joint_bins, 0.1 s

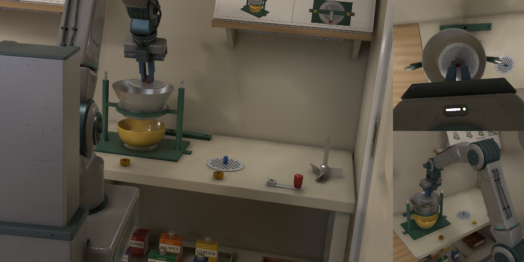R joints 0 24 -8 98 5 38 -4, 641 -66 1032, 34 -5 -94, -11 -99 1, 11. Torso joints 512. Camera -1149 -338 1468, 95 7 -31, 9 -99 6

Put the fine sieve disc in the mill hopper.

127 132 129 129 128 123 129 0 128
